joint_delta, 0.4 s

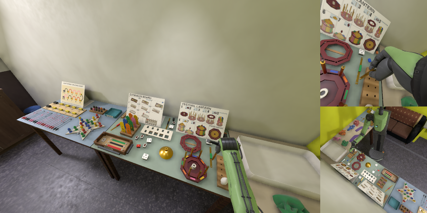R joints 20 19 93 -81 29, 575 -324 973, -1 -1 -100, 86 -50 0, 2, tips 16 37 124, 24 55 125, 7 54 125, -10 43 56. Torso joints 837. Base. Camera 138 8 1609, 81 8 -58, 10 -99 0

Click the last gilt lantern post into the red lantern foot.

R442454532549440498t501515494i498491496m499493496r500500500 B500500500
